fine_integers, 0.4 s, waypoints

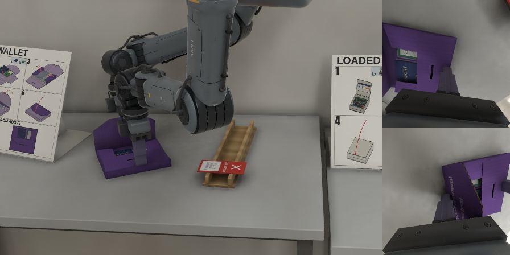R 475 -148 826, -16 18 -97, -64 73 24, 0. L 371 -21 833, -1 1 -100, -66 76 1, 0. Base. Camera -360 1237 1585, 38 -82 -42, -92 -39 -6
47546,-14758,82556,10629,-28432,-3512,0,37136,-2126,83297,10977,-29391,-190,0,0,0,0

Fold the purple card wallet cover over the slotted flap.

47086,-14483,82682,10641,-28426,-3509,0,36890,-1911,82724,10963,-29359,-116,130,-51,-33,2
